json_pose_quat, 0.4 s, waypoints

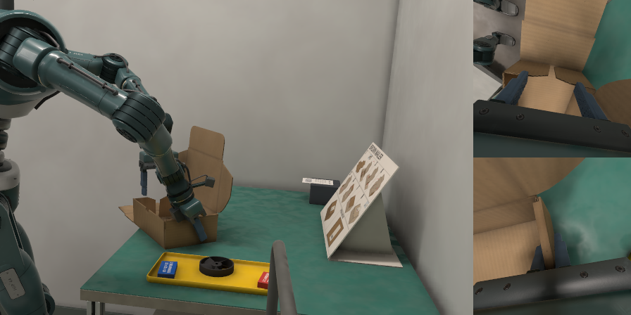R 486 -232 786, 47 3 -88, 7 -100 0, 9. L 440 -2 856, 0 0 -100, 100 6 0, 78. Base. Camera -43 -1393 1251, 47 86 -19, 88 -46 6
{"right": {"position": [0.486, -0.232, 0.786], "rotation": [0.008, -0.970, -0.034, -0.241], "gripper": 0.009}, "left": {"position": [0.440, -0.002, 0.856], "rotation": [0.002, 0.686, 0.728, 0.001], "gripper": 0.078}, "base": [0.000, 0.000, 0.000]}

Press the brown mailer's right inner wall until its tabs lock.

{"right": {"position": [0.486, -0.232, 0.777], "rotation": [0.014, -0.969, -0.033, -0.245], "gripper": 0.005}, "left": {"position": [0.435, 0.010, 0.878], "rotation": [0.057, 0.755, 0.653, -0.001], "gripper": 0.050}}
